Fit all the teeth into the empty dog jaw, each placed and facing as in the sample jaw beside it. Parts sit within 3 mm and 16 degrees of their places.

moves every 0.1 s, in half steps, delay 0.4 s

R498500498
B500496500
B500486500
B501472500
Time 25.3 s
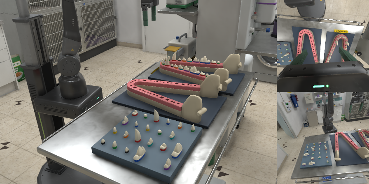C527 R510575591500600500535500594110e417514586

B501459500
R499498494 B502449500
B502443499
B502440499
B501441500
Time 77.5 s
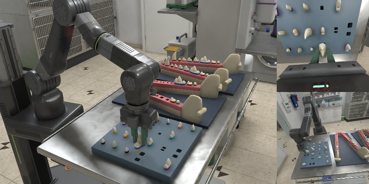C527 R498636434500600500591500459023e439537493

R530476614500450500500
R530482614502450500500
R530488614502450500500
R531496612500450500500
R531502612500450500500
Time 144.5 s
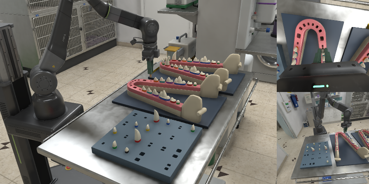C527 R508632563500600500531500595011e430525549

hold
R500512498
R500526500
R500530500
R498526498
R498524498
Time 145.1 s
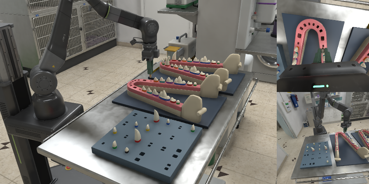C527 R508633562500600500531500595011e430525549

R498522498
R498516498
R498508498
R498504498
hold
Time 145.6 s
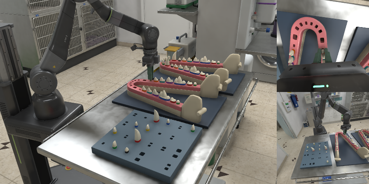C527 R508640562500600500531500595011e434528551

hold
R498502498500500500510
R498502498500500500508
hold
hold
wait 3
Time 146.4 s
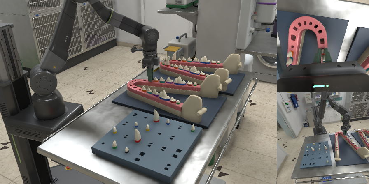C527 R508642562500600500531500595012e435528551

hold
hold
hold
R498498500
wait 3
R498484498
R497468497
R497462486500504500500
R493462471500512500506
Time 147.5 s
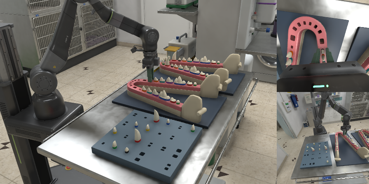C527 R508642563500600500531500595019e435528551

R489466443500522500500
R484474420500530500500
R482482400500538500500
R481488387500544500500
R480494382500546500500
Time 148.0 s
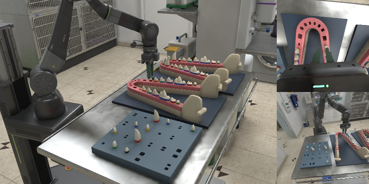C527 R507633556500600500540500592019e430525547

R478498382500546500500
R478498382500546500500
R480498382498546500500
R480498384498546500500
R480496384498546500500
